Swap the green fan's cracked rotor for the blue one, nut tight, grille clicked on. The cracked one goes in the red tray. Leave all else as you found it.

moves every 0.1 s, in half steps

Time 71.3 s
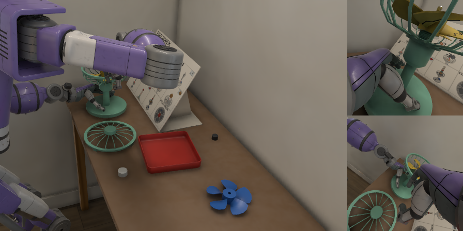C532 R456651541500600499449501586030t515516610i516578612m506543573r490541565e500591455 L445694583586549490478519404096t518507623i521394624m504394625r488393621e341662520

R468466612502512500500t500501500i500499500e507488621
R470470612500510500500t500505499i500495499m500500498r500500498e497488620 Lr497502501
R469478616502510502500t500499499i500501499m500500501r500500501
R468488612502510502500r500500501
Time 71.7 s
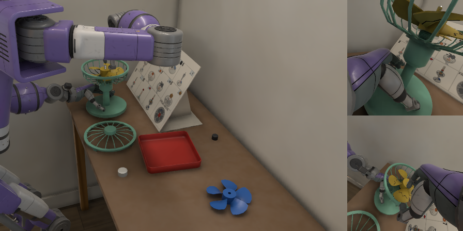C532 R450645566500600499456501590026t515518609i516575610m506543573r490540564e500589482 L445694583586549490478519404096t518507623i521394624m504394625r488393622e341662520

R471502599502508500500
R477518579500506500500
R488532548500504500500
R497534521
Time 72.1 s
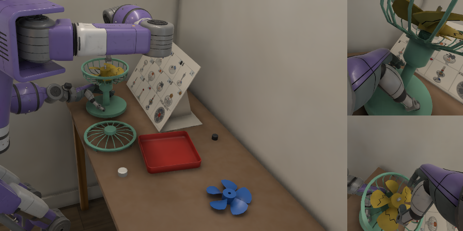C532 R444647583500600499460501592031t515515609i516579609m506543574r490540566e494592499 L445694583586549490478519404096t518507623i521394624m504394625r488393622e341662520

R501522506e497506505
hold
hold
hold
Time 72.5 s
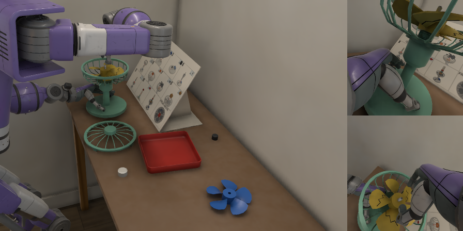C532 R444650584500600500460500592032t515515609i516579609m506543574r490540566e494592500 L445694583586549490478519404096t518507623i521394624m504394625r487393622e341662520

hold
hold
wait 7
R498520500500504500500i500499500
R496536501500508500500t500503499i500496499m500500499r500500499 Lr498502500
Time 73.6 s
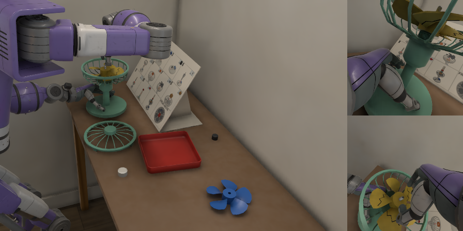C532 R444653584500600499462501593031t515515609i516579609m506543574r490540566e494593500 L445694583586549490478519404096t518507623i521394624m504394625r487393622e341662520

R496542499t500501498i500498498m500500499r500499500
R498540500502504500500t500503499i500498499r500500499
R500534500t501500499i500501499m500500501r500500501
R500526500500500500500i500501500m500500501
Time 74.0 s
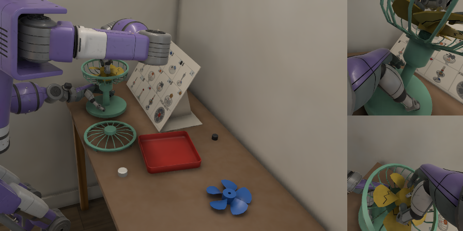C532 R444660584500600501464499593028t516517607i516577608m506543573r490540566e493599500 L445694583586549490478519404096t518507623i521394624m504394625r487393621e341662520

R500516500
hold
Lr498502501
Rm500500503
Rm500500504
hold
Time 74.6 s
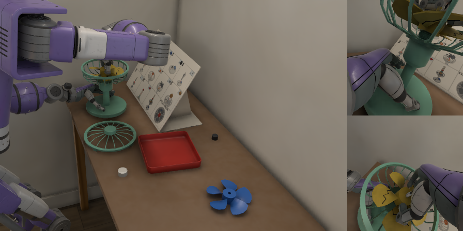C532 R444661584500600500464500593029t516516607i516577608m506544572r490540566e493599500 L445694583586549490478519404096t518507623i521394624m504394625r488393621e341662520

Rm500500504
Rt500504500i500496500m500500502
Rt500505500i500495500
Rm500499500
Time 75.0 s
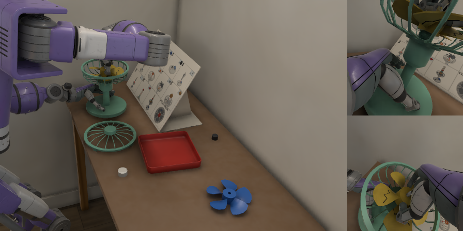C532 R444661584500600500464500593026t516518607i516575608m506544575r490540566e493599500 L445694583586549490478519404096t518507623i521394624m504394625r488393621e341662520

Rt500499500i501495500
Rt500500499i500499499
Rt500504498i501495498m500500498r500500498 Lt492500499r497502501
Rt500510498i501492497m500500497r500500497
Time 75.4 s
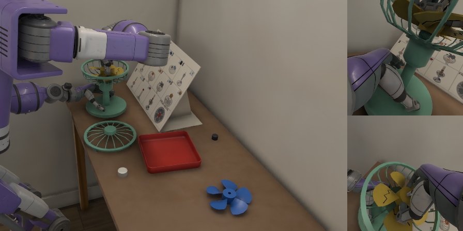C532 R444661584500600500464500593024t516519606i517572607m506544574r490540566e493599500 L445694583586549490478519404096t518507623i521394624m504394625r488393622e341662520

R497504497t501511498i502490497m500500497
Rm500500497r500500497 Lt492500500
Rt501512497i502490497r500500497
Rm500500497
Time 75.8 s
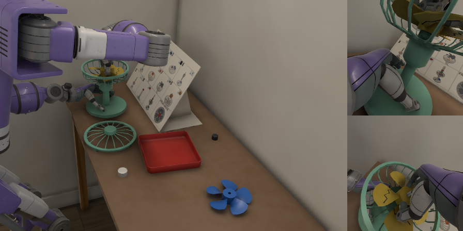C532 R444661584500600500464500593023t516520606i517572607m506545572r490540562e493599500 L445694583586549490479519404096t518507623i521394624m504394625r488393622e341662520

Rt501511497m500500497r500500497
hold
Rm500500497r500501497
R498498498
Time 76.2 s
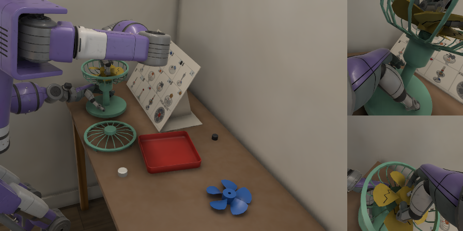C532 R444661584500600500464500593024t516520607i518572607m506546569r490541559e493599500 L445694583586549490478519404096t518507623i521394624m504394625r487393622e341662520

R498482498m501500497r500501498
R498464498
R498452500t501509497i500491497m500500497r500501498e506468499
R500450500t501505498i500495498m500500497e506466499
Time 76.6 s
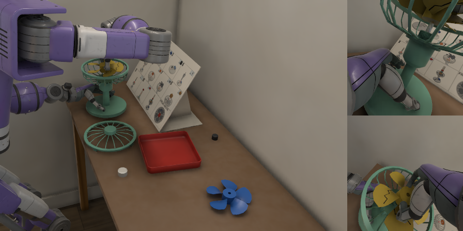C532 R444655584500600500464500593023t516520607i517572607m507546566r490542557e494596500 L445694583586549490478519404096t518507623i521394624m504394625r487393622e341662520

R502446498500502500500t501504499i500495499r500501499e505466497
R512446489500504500500t500505498m500500498r500501500
R533454466500506500500t500506498i501493498m500499498
R554466442498510500500t500507498
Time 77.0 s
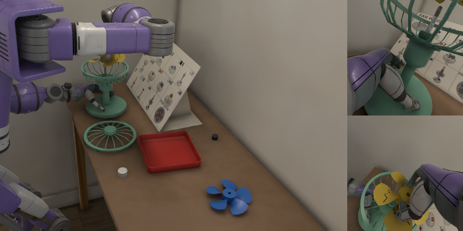C532 R447644580500600500467500594023t517521607i517572608m506546563r490543556e496589495 L445694583586549490478519404096t518507623i521394624m504394625r487393622e341661520

R569486425498514500500t500504499i501495498
R579502414500518500500e523494388 Lr498502500
R580514412500520500500t500505498i501493498e516500381
R581522414500520500500t500504499i501495499e506504384
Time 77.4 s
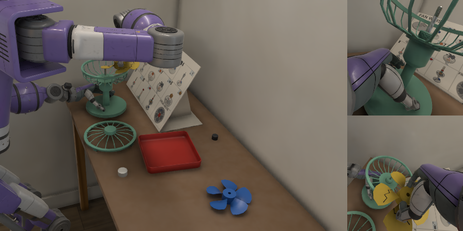C532 R463643562500600501479499598023t517521607i517572607m506545562r490543556e501588472 L445694583586549490478519404096t518507623i521394624m504394625r487393621e341662520

R579530414498522500500e495508390
R579536414498522500500e487506392
R577540417498522500500 Lr498502501
R576544419500522500500
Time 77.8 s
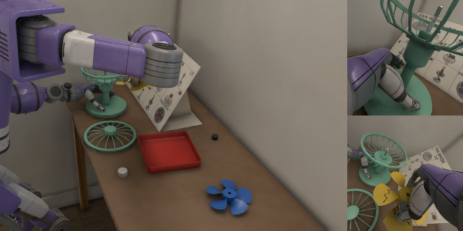C532 R479650544500600500495500600023t517521607i517572608m506545562r490543556e499590448 L445694583586549490478519404096t518507623i521394624m504394625r487393621e341662520

R575550417500524500500
R572556420498524500500
R571562424498522498500
R568568429500520498500 Lt493501499
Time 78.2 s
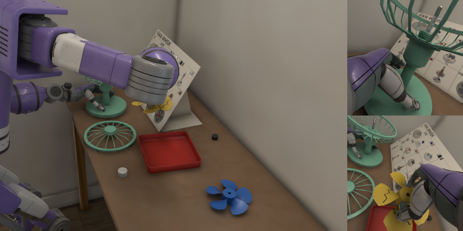C532 R495662526500600500513500599023t517521607i517572608m506545562r490543556e492591432 L445694583586549490478519404096t518507623i521394624m504394625r487393621e341662520

R562576432500520500500
R556584438500518500500
R545590453500516500500
R530584469500512500500t499505498i500494498
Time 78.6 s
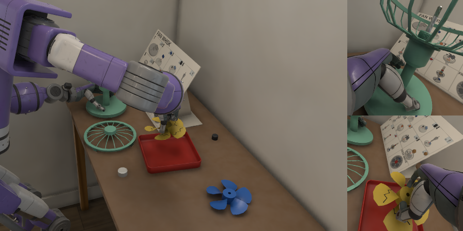C532 R507680513500600500526500597023t517521607i517572608m506545562r490543556e490593427 L445694583586549490478519404096t518507623i521394624m504394625r487393621e341662520

R515562486t500506498i501493498
R503538497500502498500t500507498i501492497
R500518500t500508498i501491497
R500506500500502500500t500504499i500495499
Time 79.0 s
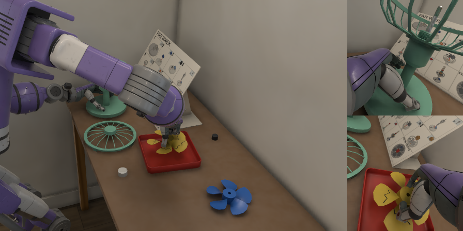C532 R509690511500600500528500596023t517521607i517572607m506545562r490543556e491596430 L445694583586549490478519404096t518507623i521394624m504394625r487393621e341662520

Lr498503501
hold
Ri501495498
hold
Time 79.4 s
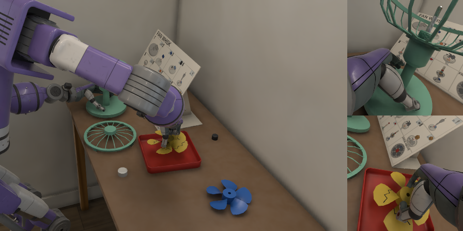C532 R509690511500600500529500596023t517521607i517572608m506545562r490543556e491596430 L445694583586549490478519404096t518507623i521394624m504394625r487393622e341662520

hold
hold
hold
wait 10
R507518503e507502515
